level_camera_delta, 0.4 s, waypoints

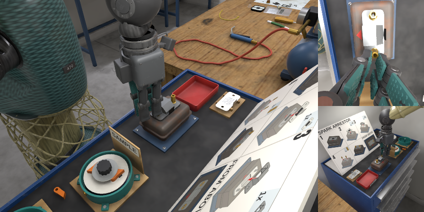R -43 347 379, 1 100 -1, 49 -1 -87, 10. Camera 438, -4 67 74, 100 5 0

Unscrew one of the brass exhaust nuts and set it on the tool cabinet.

R515500490500396500490
